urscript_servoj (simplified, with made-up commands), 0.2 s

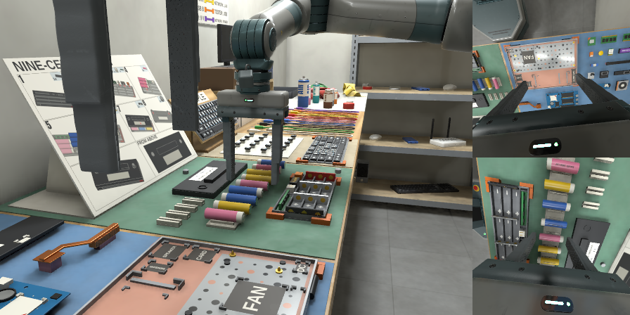R joints 98 11 -104 98 -84 77 -3, 562 34 34, 0 0 -100, 100 -4 0, 80. L joints -26 123 24 100 118 -80 22, 530 496 214, 0 0 -100, 0 100 0, 128. Torso joints 602. Base. Camera 376 781 277, 27 -93 -26, -96 -28 -1
right: servoj([1.7121, 0.1967, -1.8102, 1.7029, -1.4661, 1.3411, -0.0486])
right: rq_move(96)
left: servoj([-0.4572, 2.1449, 0.4233, 1.7467, 2.0602, -1.3909, 0.3826])
left: rq_move(0)
set_torso([0.602])
set_base([0.000, 0.000, 0.0000])

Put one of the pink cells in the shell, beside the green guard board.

right: servoj([1.7077, 0.1955, -1.8126, 1.7026, -1.4719, 1.3375, -0.0466])
